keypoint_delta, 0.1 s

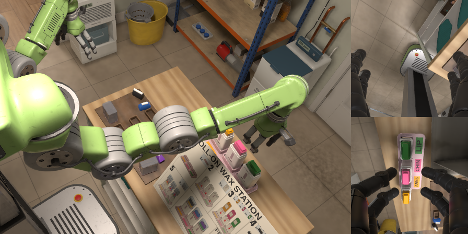R 351 855 515, 0 100 0, -87 0 -49, 36, tips 19 -26 147, 18 26 146, -18 26 146, -18 -26 147. L -305 938 963, 0 100 0, 90 0 -43, 126, tips 18 74 147, 18 -74 147, -18 -74 147, -18 74 147. Base. Camera 1133, 8 82 57, 100 -10 0

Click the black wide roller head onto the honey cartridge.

R466499531501500505496500496t500501500i500500500m500500500r500501500 L500500500500500500500500500 B500500500
